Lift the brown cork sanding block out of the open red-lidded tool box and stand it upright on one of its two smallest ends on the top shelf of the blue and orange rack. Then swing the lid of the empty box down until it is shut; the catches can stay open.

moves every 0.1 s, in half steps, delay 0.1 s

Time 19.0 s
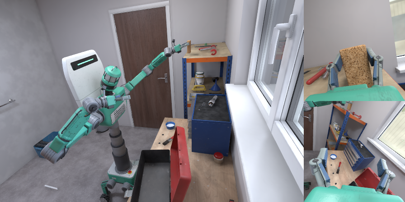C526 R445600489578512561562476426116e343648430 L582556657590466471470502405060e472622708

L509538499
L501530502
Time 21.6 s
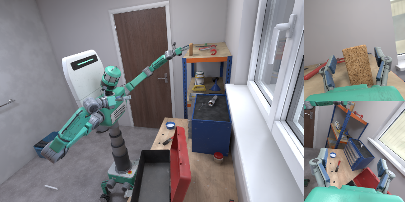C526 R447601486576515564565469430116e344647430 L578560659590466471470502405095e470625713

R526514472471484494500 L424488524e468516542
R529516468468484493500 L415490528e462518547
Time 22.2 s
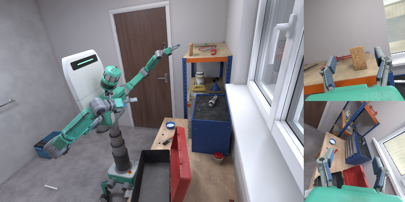C526 R455607477566531569572446456096e351640430 L554558667590466472470502404095e460631725

R528516470465484493500 L442498519
R528516470465484493500 L456498514
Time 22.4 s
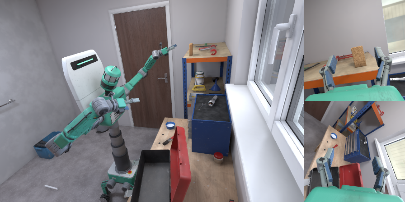C526 R459609473562540568572437471096e356635430 L546558669590466472470502405095e454633730

R525514470465482493500 L474496508
R524514471464482491500
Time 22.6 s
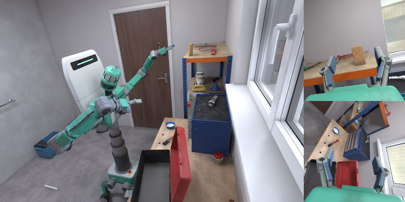C526 R462610471559545567572434480096e358634431 L543558670590466472470502405095e453634731

R526514472464482491500
R526514472465482493500
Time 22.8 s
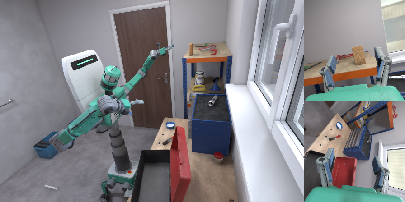C526 R464612468556551565571430494096e362631431 L543558670590466471470502405095e453634731

R524512471465482493500
R522512472465482493500 L496498501
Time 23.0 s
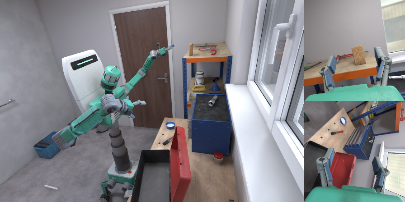C526 R468614464553558562569428508096e366628432 L543558670590466471470502405095e453634731

R522512472464484491500
R523514474464484491500
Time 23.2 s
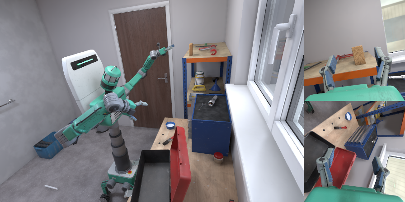C526 R471616461551565557565428524096e371624434 L543558670590466471470502405095e453634731

R523512474464482491500e537486511
R522512472464482494500
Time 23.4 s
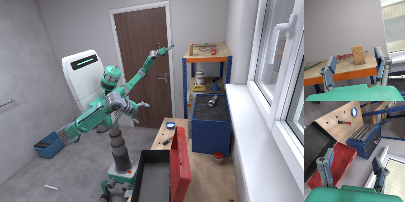C526 R473617458550569552562429534096e372623434 L543558670590466471470502405095e453634731

R524512471465482493500
R525512473465482493500
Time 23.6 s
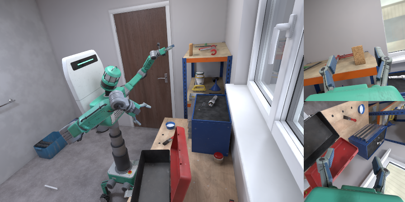C526 R476619455548575545556434550096e377621436 L543558670590466471470502405095e453634731

R524514471464482491500
R524514471464482491500
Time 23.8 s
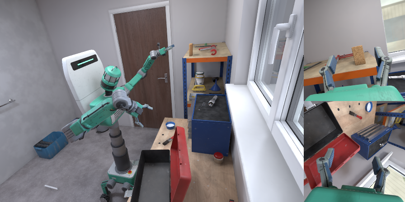C526 R479621452547579539550440562096e380620437 L543558670590466471470502405095e453634731

R524512468464482491500
R525512470465482493500
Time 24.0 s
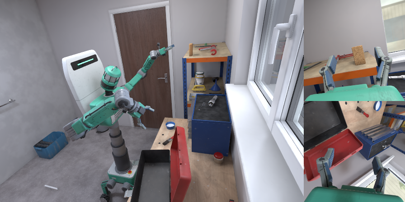C526 R482622448547582532544447572096e382619438 L543558670590466471470502405095e453634731

R527514469465484493500
R529514468464484491500
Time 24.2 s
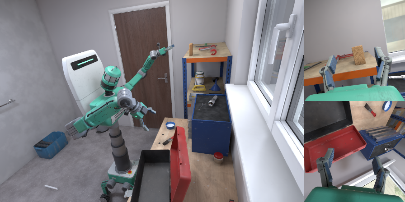C526 R485624445548584525538455581096e384618439 L543558670590466471470502405095e453634731

R527514466464482491500
R529514465464482491500
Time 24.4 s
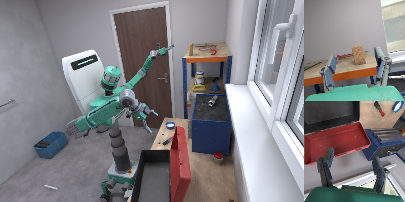C526 R488625443549585519533462587096e385617440 L543558670590466471470502405095e453634731

R532516465465482493500e525506504
R539520462465482493500
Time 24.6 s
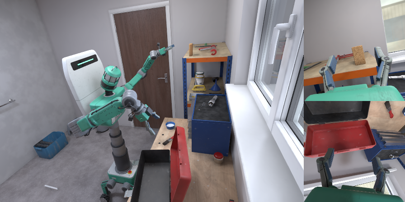C526 R492627438550586509524476594096e388617440 L543558670590466471470502405095e453634731

R553526460467482491500
R563532461467484491500
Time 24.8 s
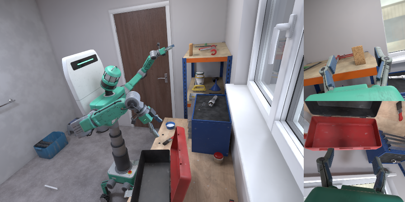C526 R497630434552585503517487598096e391618441 L543558670590466471470502405095e452634732

R569534466474488491500
R569534476484492494500
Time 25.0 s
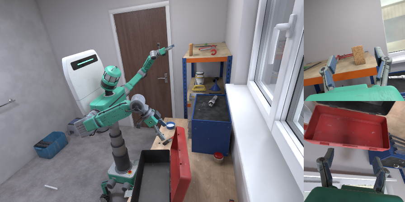C526 R505634430554584497511496599096e396619443 L543558670590466471470502405095e452634732

R558528486490496497500
R544520493
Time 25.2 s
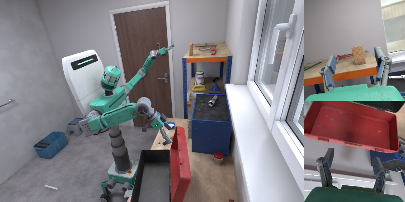C526 R510637429555583495509499600096e399619444 L543558670590466471470502405095e452634732

R522508497
hold
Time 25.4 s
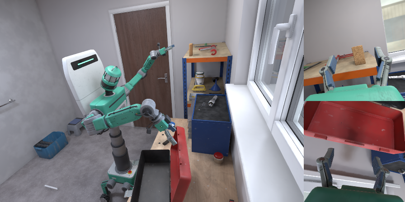C526 R515639428555583494509500600096e405620447 L543559670590466471470502405095e452634732

R496496501
Re507510500
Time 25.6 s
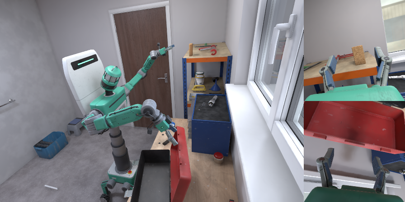C526 R515639428555583494509500600096e405620447 L543558670590466471470502405095e452634732

hold
hold
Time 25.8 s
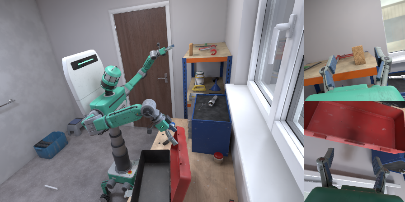C526 R515639428556583494510500600096e405621446 L543558670590466471470502405095e452634732

hold
hold
R496496501 L496496498
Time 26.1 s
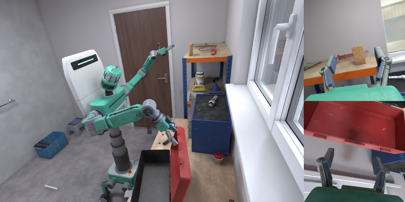C526 R515639428556583494510500600096e405621446 L543558670590466471470502405095e452634732

R493494500 L495494496
hold
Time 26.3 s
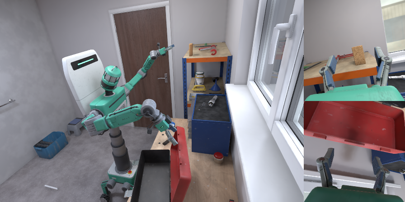C526 R515639428556583494510500600096e405621446 L543558670590466471470502405095e453634731

hold
hold
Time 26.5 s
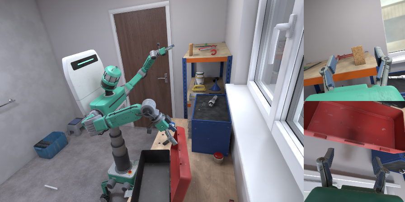C526 R514639428556583494510500600096e404621446 L543558670590466471470502405095e453634731

hold
R503510498
R508522497
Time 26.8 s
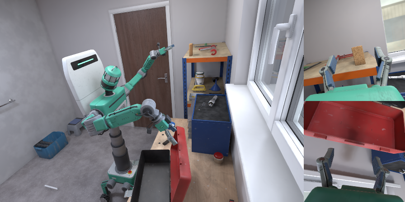C526 R514639428556583494510500600096e405621446 L543558670590466471470502405095e453634731

R512534496
R512538496
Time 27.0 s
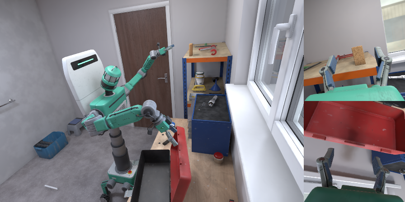C526 R516642428555583494510500600096e406622446 L543558670590466471470502405095e453634731

R508536497
R502530499
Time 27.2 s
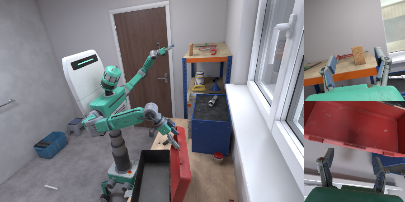C526 R517647427555583494510500600096e406624445 L543558670590466471470502405095e453634731

R499524498
R497520500
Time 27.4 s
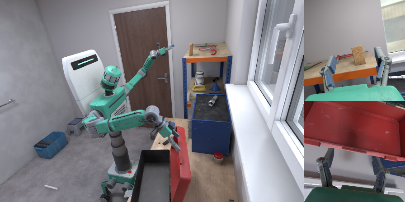C526 R518650427555583494510500600096e406625445 L543558670590466471470502405095e453634731

R497512500
hold
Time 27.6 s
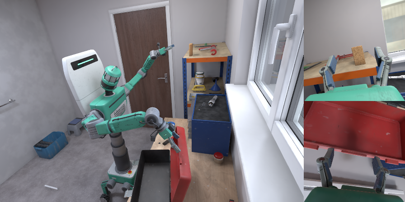C526 R518652427556583494510500600096e406625444 L543558670590466471470502405095e453634731

hold
R497496500500498500460
